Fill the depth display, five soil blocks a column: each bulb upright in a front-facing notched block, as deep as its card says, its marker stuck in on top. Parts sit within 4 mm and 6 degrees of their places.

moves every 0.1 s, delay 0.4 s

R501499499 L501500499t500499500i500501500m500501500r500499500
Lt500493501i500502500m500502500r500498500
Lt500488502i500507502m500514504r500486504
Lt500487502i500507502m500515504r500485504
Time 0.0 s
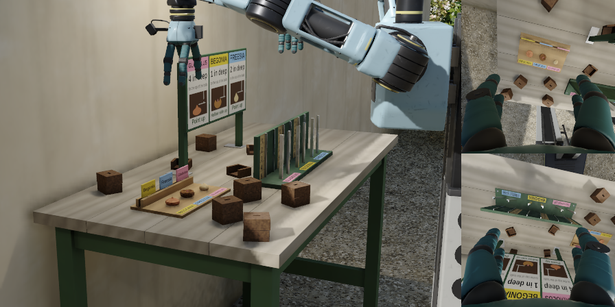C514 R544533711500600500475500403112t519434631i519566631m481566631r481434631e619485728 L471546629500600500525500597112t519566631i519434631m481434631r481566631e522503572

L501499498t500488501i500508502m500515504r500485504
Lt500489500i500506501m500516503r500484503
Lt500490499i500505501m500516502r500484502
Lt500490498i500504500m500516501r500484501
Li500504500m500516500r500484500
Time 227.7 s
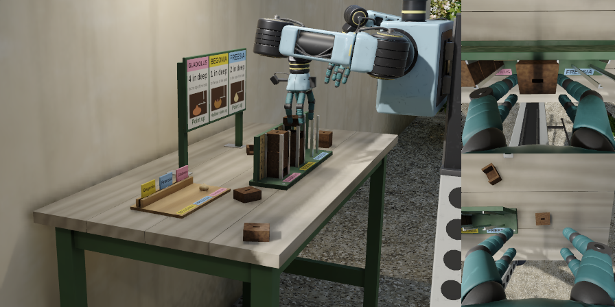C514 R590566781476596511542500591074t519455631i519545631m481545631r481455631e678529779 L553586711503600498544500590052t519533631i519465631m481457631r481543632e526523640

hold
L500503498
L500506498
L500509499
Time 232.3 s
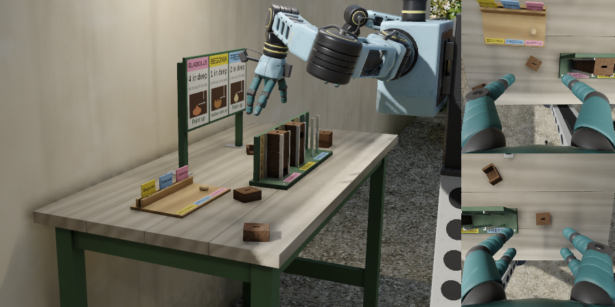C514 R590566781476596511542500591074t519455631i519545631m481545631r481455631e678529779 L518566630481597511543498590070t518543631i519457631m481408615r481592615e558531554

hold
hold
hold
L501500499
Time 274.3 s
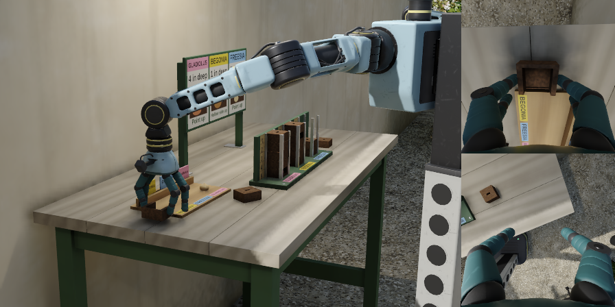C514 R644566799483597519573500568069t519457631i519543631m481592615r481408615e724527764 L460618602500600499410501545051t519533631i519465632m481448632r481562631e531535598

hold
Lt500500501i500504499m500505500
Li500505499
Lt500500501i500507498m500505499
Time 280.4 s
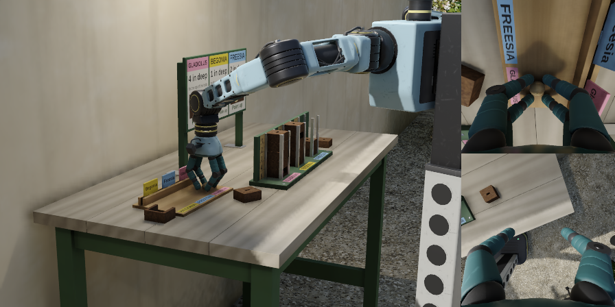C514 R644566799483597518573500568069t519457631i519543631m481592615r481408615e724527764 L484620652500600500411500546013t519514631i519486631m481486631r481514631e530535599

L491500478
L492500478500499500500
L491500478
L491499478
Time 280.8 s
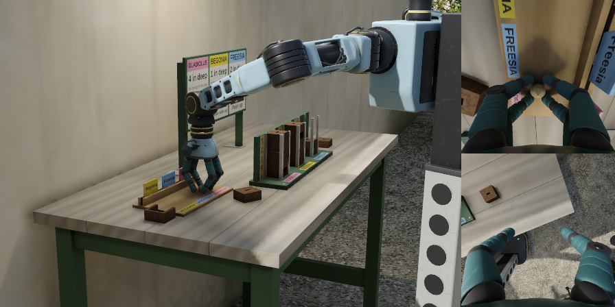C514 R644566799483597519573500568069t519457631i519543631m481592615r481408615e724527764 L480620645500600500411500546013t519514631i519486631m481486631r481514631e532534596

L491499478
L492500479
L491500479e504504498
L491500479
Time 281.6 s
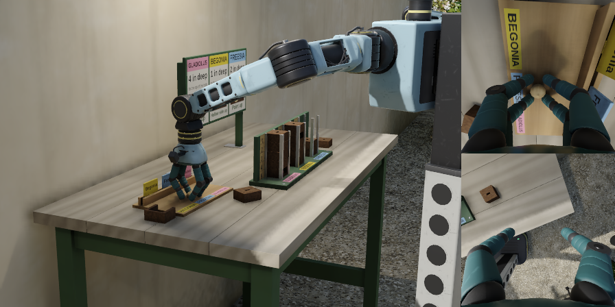C514 R644566799483597518573500568069t519457631i519543631m481592615r481408615e724527764 L474620631500600500411500545012t519514631i519486631m481486631r481514631e534535594

L492498482488499506500
L493497484481500509500
L493496485475500512500
L494496484472500514500
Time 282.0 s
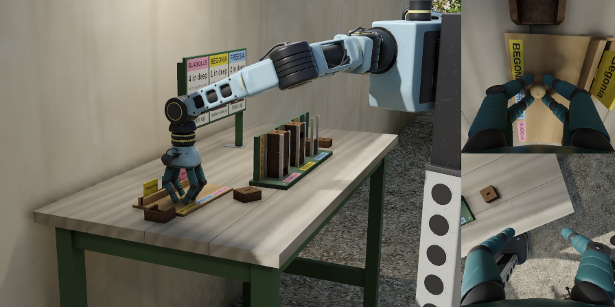C514 R644566799483597519573500568069t519457631i519543631m481592615r481408615e724527764 L470620623500600499411500545013t519514631i519486631m481486631r481514631e535535594

L493497484471500515500r500501501
L493497485472500514500
L494498488477500511500r500502501
L496499492483500508500
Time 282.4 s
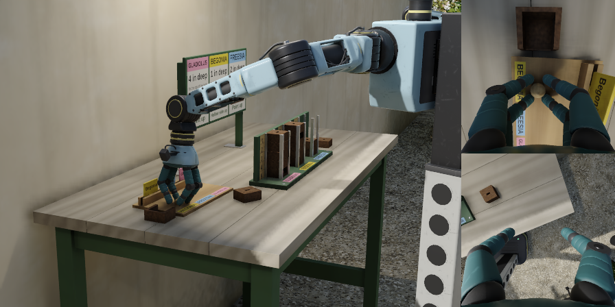C514 R644566799483597519573500568069t519457631i519543631m481592615r481408615e724527764 L467619617490597477410501545013t519514631i519486631m481486631r481513631e534534595

L500499499
L503498504
L504498505499500501500
hold
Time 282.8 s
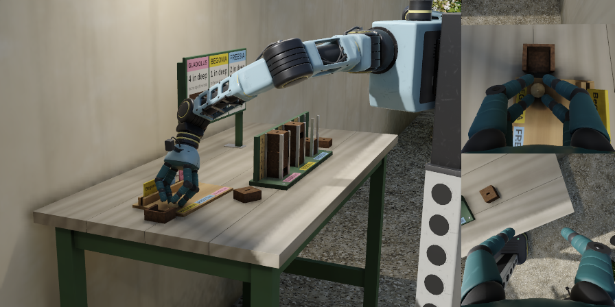C514 R644566799483597519573500568069t519457631i519543631m481592615r481408615e724527764 L464617611475583450410500544013t519514631i519486631m481486631r481514631e530535598

hold
Lr500499500
hold
Lt500510501i500492500m500506501r500493500
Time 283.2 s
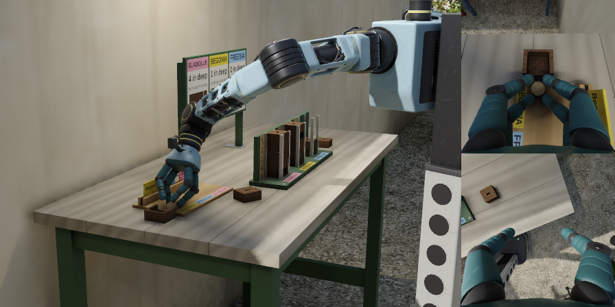C514 R644566799483597519573500568069t519457631i519543631m481592615r481408615e724527764 L465617612473579445410500544013t519514631i519486631m481486631r481515631e530535599

Lt500519501i500489501m500506500
Lt500519501i500489501
Lt500519500i500488501
Lt500513499i500488500m500501500
Li500489500
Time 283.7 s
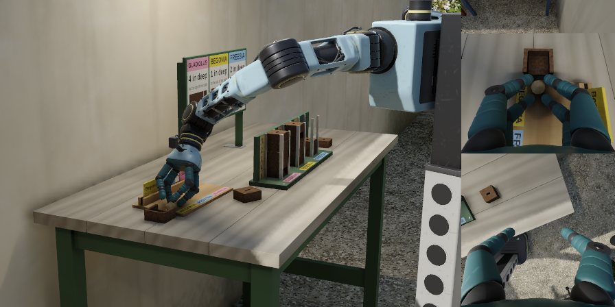C514 R644566799483597519573500568069t519457631i519543631m481592615r481408615e724527764 L465617612473579445410500544021t519519631i519483631m481488631r481512632e530535599

Li500489499
Li500490499
hold
hold
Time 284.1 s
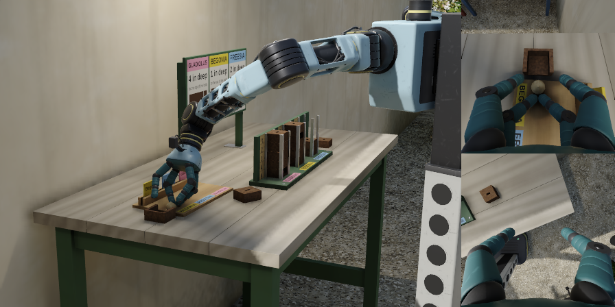C514 R644566799483597518573500568069t519457631i519543631m481592615r481408615e724527764 L465617612473579445410500544059t519542631i519467632m481492631r481508631e530535599

hold
L499500497499500500500
L497501494i500499500
L496501491
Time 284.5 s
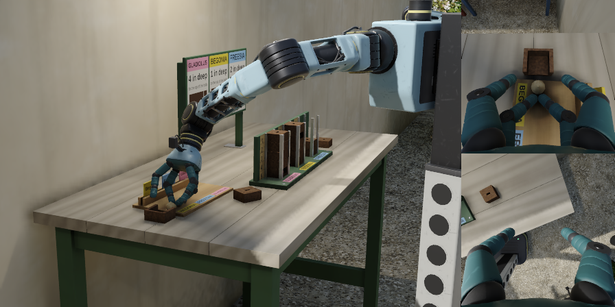C514 R644566799483597519573500568069t519457631i519543631m481592615r481408615e724527764 L465617612473579445410500544068t519543631i519459631m481492631r481508631e530535599

L496500490
L496500489r500501500
L496500490
L497500491r500502499
L498500492
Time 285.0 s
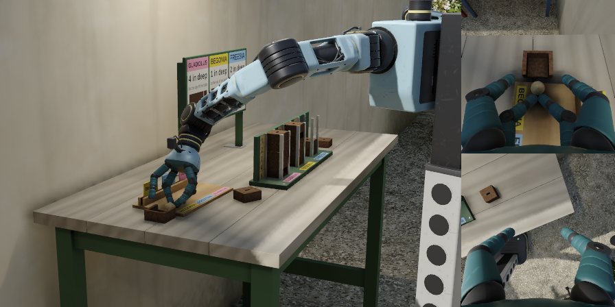C514 R644566799483597518573500568069t519457631i519543631m481592615r481408615e724527764 L464617611473579444410501544070t519543631i519458631m481492631r481507631e529535599

L498500493r500502500
L498500494r500500501
L498500494m500500501
L498500494r500499501
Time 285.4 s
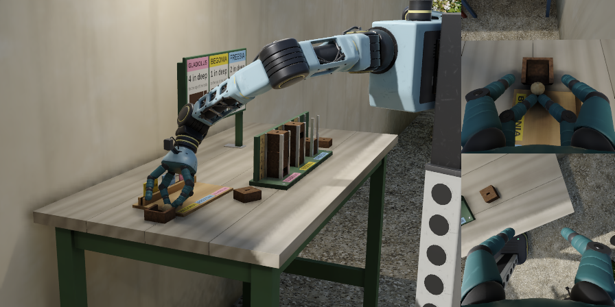C514 R644566799483597518573500568069t519457631i519543631m481592615r481408615e724527764 L462617608473579445410501544070t519543631i519457631m481492631r481508631e530535599

L498500493r500498501
L498500493m500499501
L498500493m500499500r500499500
L498499494r500500499
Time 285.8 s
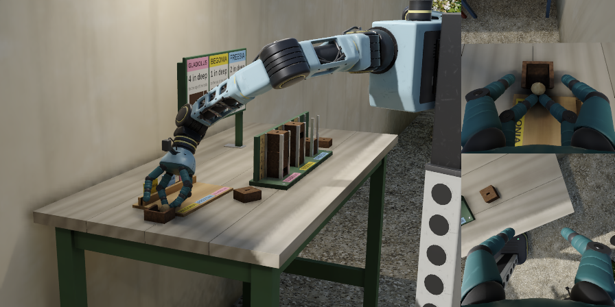C514 R644566799483597518573500568069t519457631i519543631m481592615r481408615e724527764 L461617606473579444410501544070t519543631i519457631m481492631r481509631e530535598

Lm500500499
hold
hold
hold
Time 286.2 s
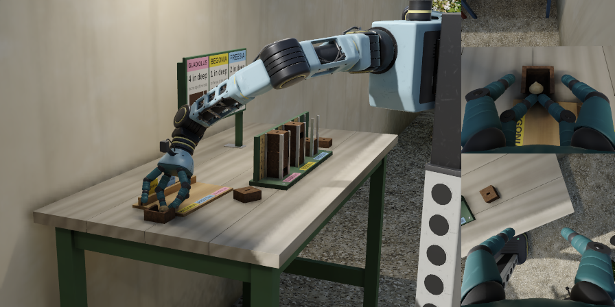C514 R644566799483597519573500568069t519457631i519543631m481592615r481408615e724527764 L460617604473579444410501544070t519543631i519457631m481492632r481507632e530535598

L501498501503501500500
L502497502506501498500
L502497502513501495500
L502499501519500491500
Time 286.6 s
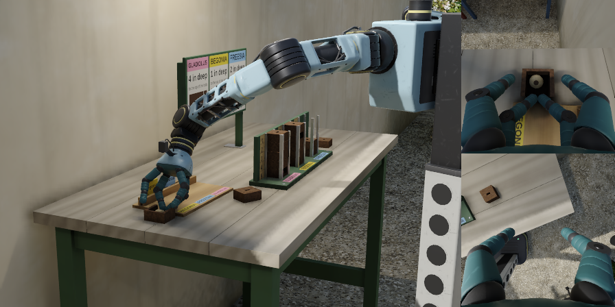C514 R644566799483597519573500568069t519457631i519543631m481592615r481408615e724527764 L460617603473579444410501544070t519543631i519457631m481492631r481508631e530535598

L502501499524500488500e510502492
L501502499527500486500
L500503499529500486500
L499503498528500487500
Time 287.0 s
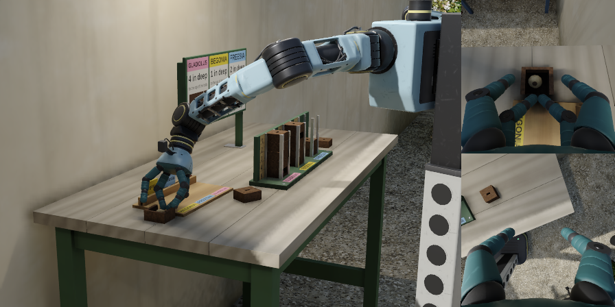C514 R644566799483597518573500568069t519457631i519543631m481592615r481408615e724527764 L460617604476584452411500545070t519543631i519457631m481492631r481508631e533534596

L499502498522500490500
L500501498516500493500
L500501499
L501501500
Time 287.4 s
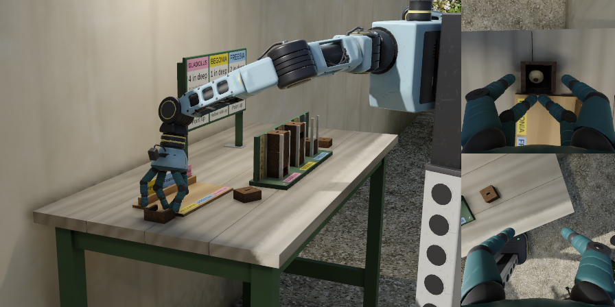C514 R644566799483597519573500568069t519457631i519543631m481592615r481408615e724527764 L461618604489597477411501545070t519543631i519457631m481492631r481508631e534535595

L501502500501500500500
hold
hold
hold
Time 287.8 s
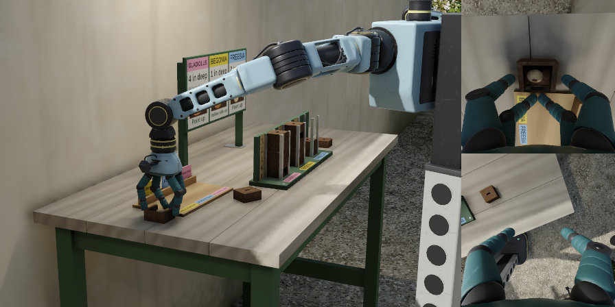C514 R644566799483597519573500568069t519457631i519543631m481592615r481408615e724527764 L460619604500600499411500545070t519543631i519457631m481492631r481508631e531535597

hold
Lt500490500i500510500m500494499r500506499
Lm500491501r500509501
Lm500490501r500510501
Lm500489502r500511502
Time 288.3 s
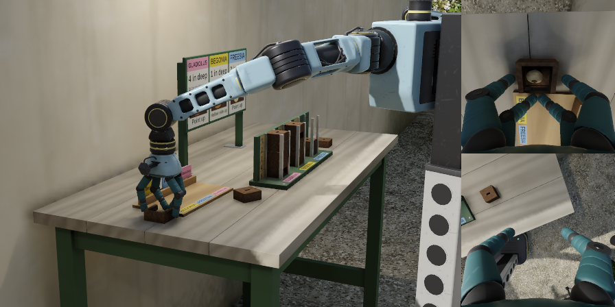C514 R644566799483597519573500568069t519457631i519543631m481592615r481408615e724527764 L460620604500600500411500545070t519543631i519457631m481492631r481508631e531535597

Lt500497500i500505499m500489501r500511501
Lt500495500i500507499m500488501r500511501
Lt500493500i500509499m500487501r500511501
Lt500492499i500510499m500487501r500511500
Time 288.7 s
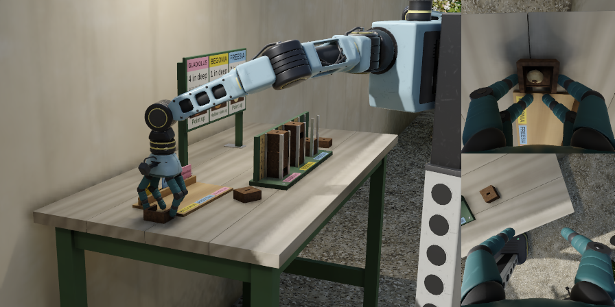C514 R644566799483597519573500568069t519457631i519543631m481592615r481408615e724527764 L460620604500600500411500545054t519535631i519465631m481483632r481517632e531535597

Lt500492499i500512499m500486501r500511500
Lt500492499i500513499m500487500r500511500
hold
hold
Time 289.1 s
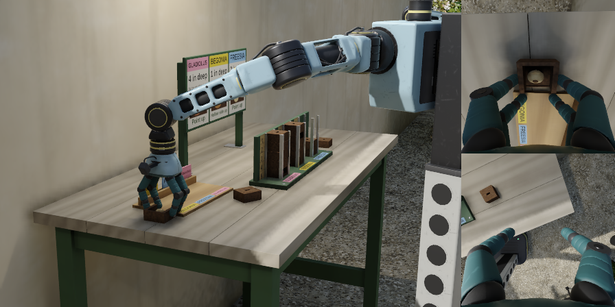C514 R644566799483597519573500568069t519457631i519543631m481592615r481408615e724527764 L460620604500600500411500545052t519533631i519465631m481470633r481529633e531535597

Lt500500499i500503499m500495497r500505498
Li500505498m500495497
L501496500t500499499i500506498m500497497r500504498
L501491500499500501500t500497499i500508498m500500499r500502499
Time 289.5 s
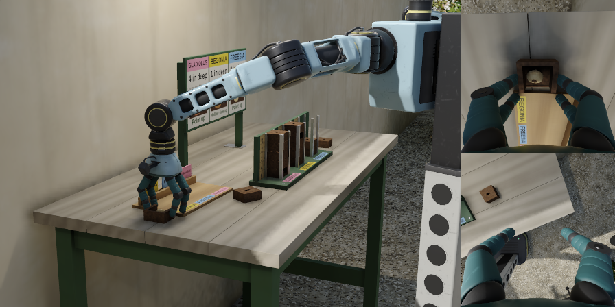C514 R644566799483597519573500568069t519457631i519543631m481592615r481408615e724527764 L460620604500600500411500545052t519533631i519465632m481459633r481539633e531535597

L502486501499500502500t500494500i500508499m500501501
L503484502t500492500i500509499m500502501
L504485506499500501500
L506487509
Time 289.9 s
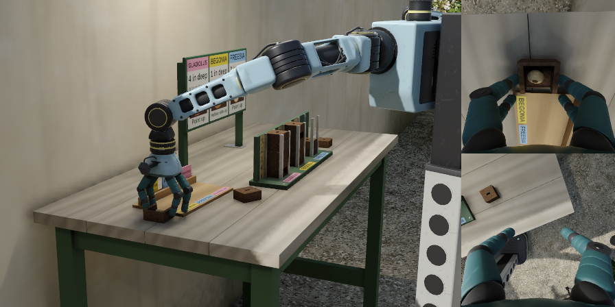C514 R644566799483597519573500568069t519457631i519543631m481592615r481408615e724527764 L460619604500600500411500545053t519535631i519466630m481455630r481543631e531535597

L506490511t500498500i500502501r500499501
L506492510i500503501
Lt500497500i500505501
L503498503t500496500i500507501
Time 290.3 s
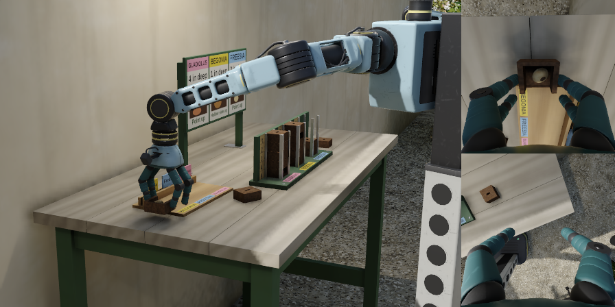C514 R644566799483597519573500568069t519457631i519543631m481592615r481408615e724527764 L461614605498600499411499545052t519534631i519466631m481457631r481543631e534535595

Lt500495500i500509500
Lt500494499i500511498
L501499500
Lt500499499i500502498m500507500r500492499
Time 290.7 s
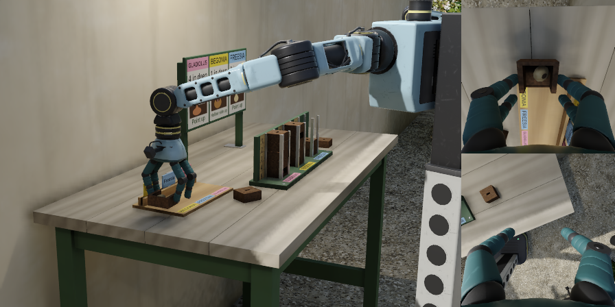C514 R644566799483597519573500568069t519457631i519543631m481592615r481408615e724527764 L463612608498600498411499545053t519534631i519465632m481457631r481543631e535534593

Lt500498499m500512501r500487500
Lt500497499i500502498m500508502r500491501
Lt500495500i500505498m500507502r500493502
Lt500494501i500508499m500507502r500493502
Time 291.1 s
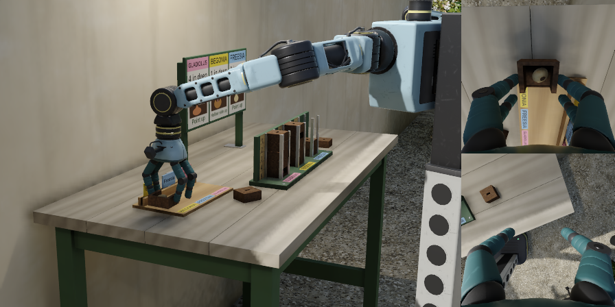C514 R644566799483597519573500568069t519457631i519543631m481592615r481408615e724527764 L463612608498600498411499545052t519534631i519466632m481458631r481541631e535534593

Li500510499m500509501r500492501
Lt500494500i500511500m500510500r500490500
Li500510500m500511499r500490499
hold
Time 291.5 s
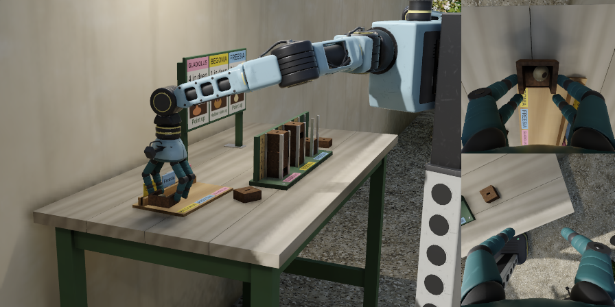C514 R644566799483597519573500568069t519457631i519543631m481592615r481408615e724527764 L463612608498600498411499545053t519533631i519465630m481467633r481532632e535534593

hold
hold
L501500500498500501500
L501500500496500502500
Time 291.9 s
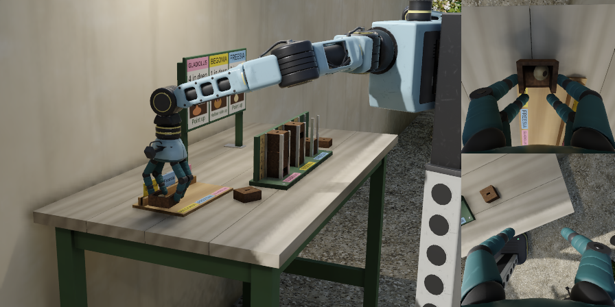C514 R644566799483597519573500568069t519457631i519543631m481592615r481408615e724527764 L463612609498600498411499545052t519533632i519465631m481478633r481521633e535534593

L501501500494500503500
L501501500493500504500
L501501500491500505500
L501501500491500505500
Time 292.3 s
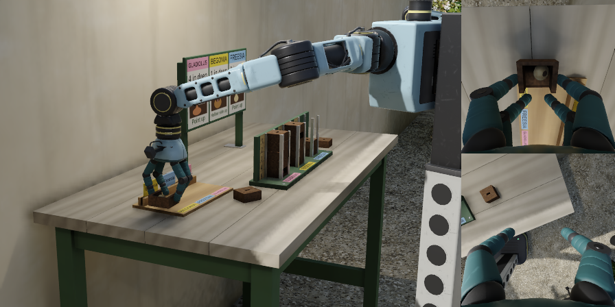C514 R644566799483597519573500568069t519457631i519543631m481592615r481408615e724527764 L463612608497600496411499545052t519533632i519465631m481482632r481518632e535534593

L501501500491500505500
L501501500491500504500
L501501500491500504500
L501501500491500504500
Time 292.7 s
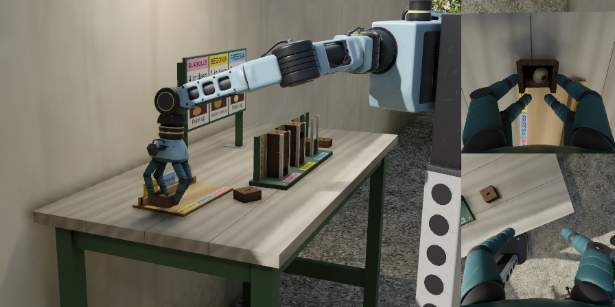C514 R644566799483597519573500568069t519457631i519543631m481592615r481408615e724527764 L463613608492599487411499545052t519533632i519465631m481482632r481518632e536534593

L501500500492500504500
L501500500494500503500
L501500500495501502500
L501500500496501502500
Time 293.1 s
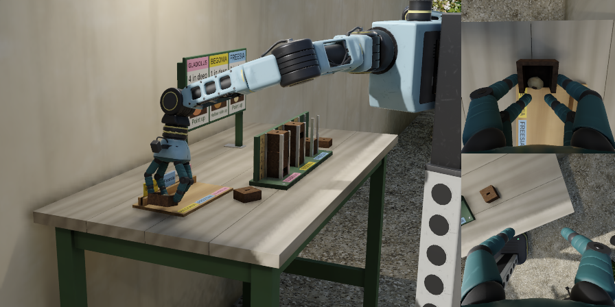C514 R644566799483597519573500568069t519457631i519543631m481592615r481408615e724527764 L462613608487596476411499545052t519533632i519465631m481482632r481518632e535534593

L501500500497500502500
L501500500497500502500
L501500500497500502500
L501499500496500502500
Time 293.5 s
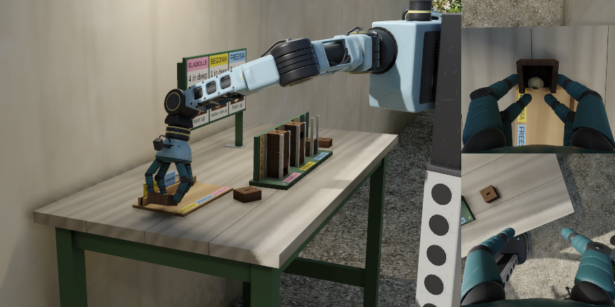C514 R644566799483597519573500568069t519457631i519543631m481592615r481408615e724527764 L462614608484594470411500546052t519533632i519465631m481482632r481518632e535534593

L501499500496500502500
L501499500496500502500
L501500499497500502500
L501500499497500502500
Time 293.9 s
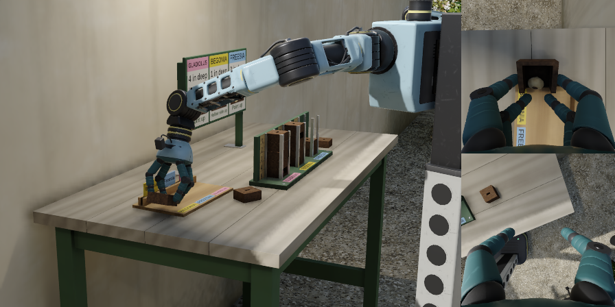C514 R644566799483597519573500568069t519457631i519543631m481592615r481408615e724527764 L462614608482593467411499546052t519533632i519465631m481482632r481518632e535533593

L501500499497500502500
L501499500496500501500
L501499500496500501500
L501499500496500502500
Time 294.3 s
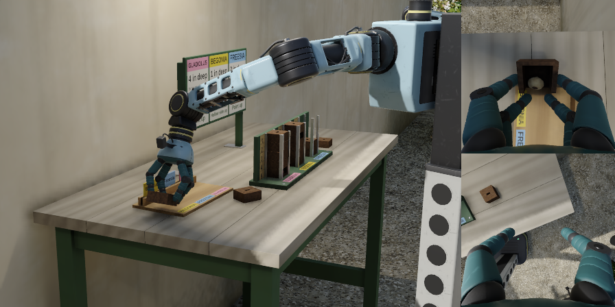C514 R644566799483597519573500568069t519457631i519543631m481592615r481408615e724527764 L462614608480590463411499546052t519533632i519465631m481482632r481518632e534533594

L501500499497500502500
L501500499497500502500
L501500500497500502500
L501499500497500502500
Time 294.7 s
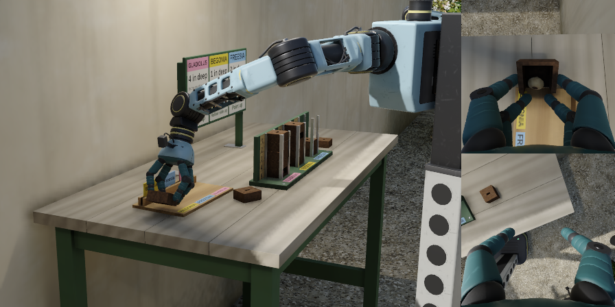C514 R644566799483597519573500568069t519457631i519543631m481592615r481408615e724527764 L462614608478588459411500546052t519533632i519465631m481482632r481518632e534533594

hold
hold
hold
L501500500502500499500
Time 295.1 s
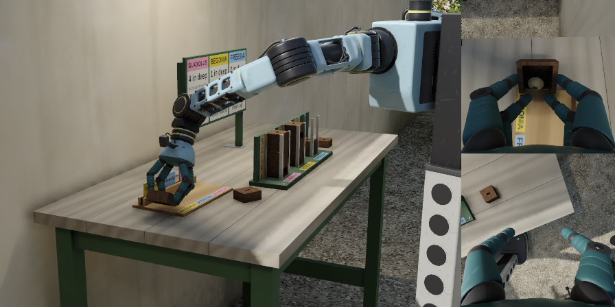C514 R644566799483597519573500568069t519457631i519543631m481592615r481408615e724527764 L462614608476586455411499546052t519533632i519465631m481482632r481518632e533533595

L501500500505500497500e503503498
L501500499508500496500
L501500499511500495500
L501500499512500495500
L501500499512500495500
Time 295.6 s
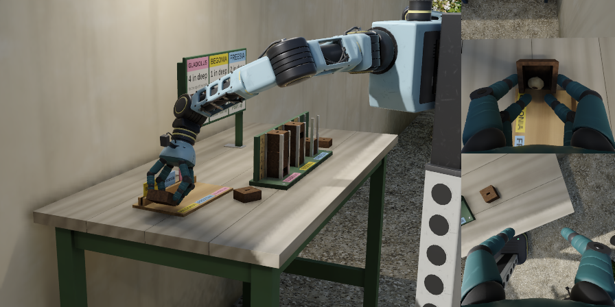C514 R644566799483597519573500568069t519457631i519543631m481592615r481408615e724527764 L462614608476586455411499546052t519533632i519465631m481482632r481518632e533533595

L500500500512500495500
L500500500512500495500
L500500500512500495500
L501501500512500495500
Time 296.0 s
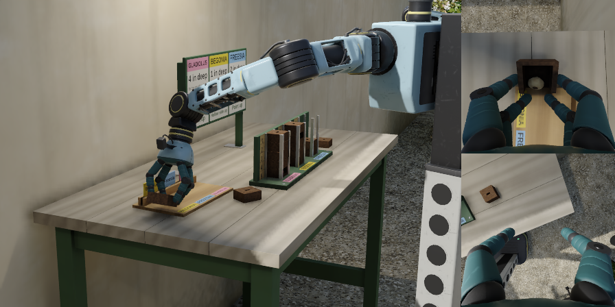C514 R644566799483597518573500568069t519457631i519543631m481592615r481408615e724528764 L463615608482592466411499546052t519533632i519465631m481482632r481518632e535534593

L501503499511500495500
L501505499511500495500
L501506499509500495500
L501506499508500496500
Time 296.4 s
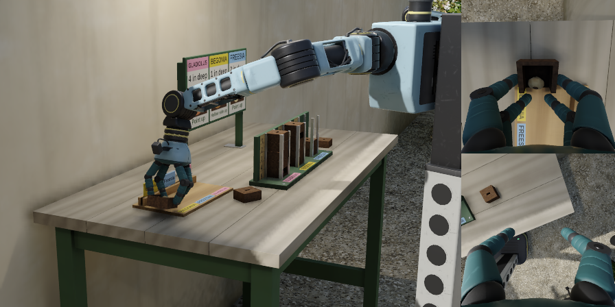C514 R644566799483597518573500568069t519457631i519543631m481592615r481408615e724528764 L462615608487597478411498545052t519533632i519465631m481482632r481518632e535534593

L501504499
hold
hold
hold
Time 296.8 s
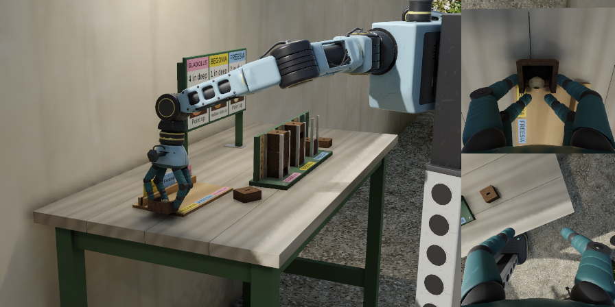C514 R644566799483597519573500568069t519457631i519543631m481592615r481408615e724528764 L463617608494599491411498545052t519533632i519465631m481482632r481518632e535534594

Lt500500498i500504499m500492499r500508499
Li500506499m500490500r500510500
Lt500499497i500508499m500490500r500510500
Lt500496498i500509499m500489500r500512500
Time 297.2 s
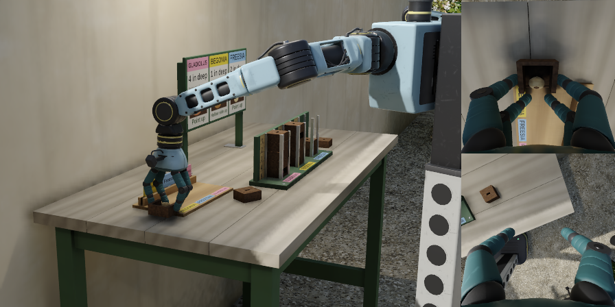C514 R644566799483597519573500568069t519457631i519543631m481592615r481408615e724528764 L463618608496600495411498545052t519533632i519465631m481482632r481518632e534535594

Lt500494500i500510500m500489500r500511500
Lt500492501m500489499r500511499
Li500510500m500489499r500510499
hold
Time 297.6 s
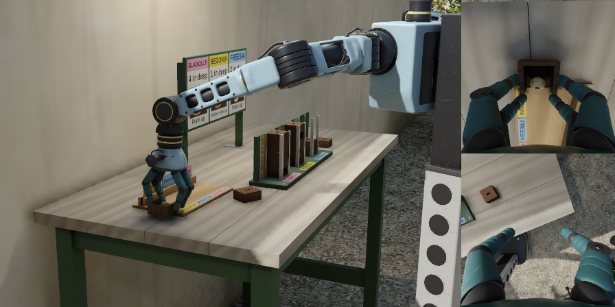C514 R644566799483597519573500568069t519457631i519543631m481592615r481408615e724528764 L463618608496600495411498545053t519535630i519467631m481473632r481527632e534535594

hold
hold
hold
L501498501501500500500
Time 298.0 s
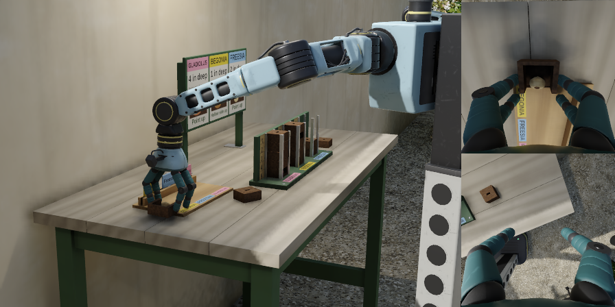C514 R644566799483597519573500568069t519457631i519543631m481592615r481408615e724528764 L463618608496600495411498545052t519534631i519466632m481460632r481540631e534535594

L502495501
L502492501
L502490501
L500488498
L499487496501500500500
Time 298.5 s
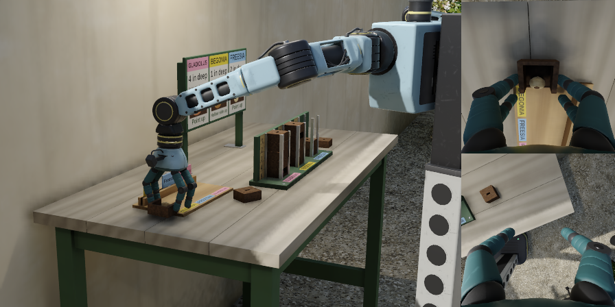C514 R644566799483597519573500568069t519457631i519543631m481592615r481408615e724528764 L463617609496600496411498545052t519534631i519466632m481457631r481542631e534535594

L499489495
L500493497
L500496499
L501497500
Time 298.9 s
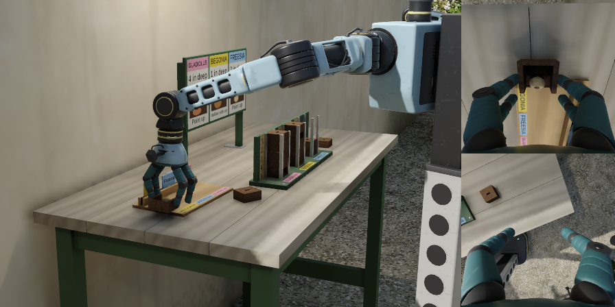C514 R644566799483597519573500568069t519457631i519543631m481592615r481408615e724528764 L463614608496600496411498545052t519534631i519466632m481457631r481542631e535534593

hold
L501498500
hold
hold
